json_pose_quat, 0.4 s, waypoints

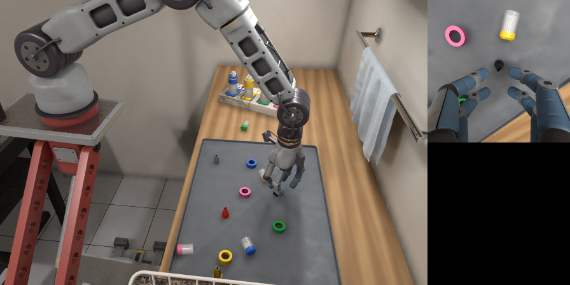R 142 -640 58, 0 0 -100, 75 -66 0, 30, tips 18 -23 147, 18 23 147, -18 23 147, -18 -23 146. Base. Camera -582 -596 739, 78 17 -60, 20 -98 -1
{"arm": {"position": [0.142, -0.640, 0.058], "rotation": [0.001, -0.911, -0.413, 0.001], "gripper": 0.030, "thumb": [0.018, -0.023, 0.147], "index": [0.018, 0.023, 0.147], "middle": [-0.018, 0.023, 0.147], "ring": [-0.018, -0.023, 0.146]}, "base": [0.000, 0.000, 0.000]}

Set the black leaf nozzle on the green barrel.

{"arm": {"position": [0.143, -0.640, 0.020], "gripper": 0.029, "thumb": [0.019, -0.022, 0.147], "ring": [-0.018, -0.022, 0.146]}}
